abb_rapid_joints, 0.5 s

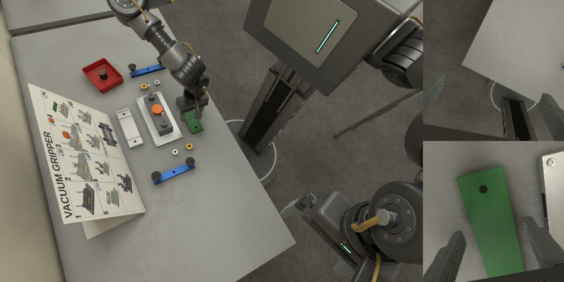R joints 78 19 -119 118 -66 -25 -67, 357 -154 35, 0 0 -100, 96 -28 0, 67. L joints 138 33 -133 94 -75 38 141, 533 342 434, 0 0 -100, 0 -100 0, 110. Torso joints 838. Base. Camera 714 206 840, -38 -25 -89, -73 67 12
T_ROB_R: MoveAbsJ [78.2,19.1,-118.8,118.4,-65.6,-25.2,-67.2], vmax, fine, tool0;
T_ROB_R: g_MoveTo 67.5;
T_ROB_L: MoveAbsJ [137.9,33.0,-133.4,94.2,-74.6,37.5,141.0], vmax, fine, tool0;
T_ROB_L: g_MoveTo 110.0;
Set_torso [838.1];
Set_base [0.0,0.0,0.0];

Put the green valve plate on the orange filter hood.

T_ROB_R: MoveAbsJ [75.5,19.0,-119.4,115.0,-63.8,-26.8,-70.5], vmax, fine, tool0;
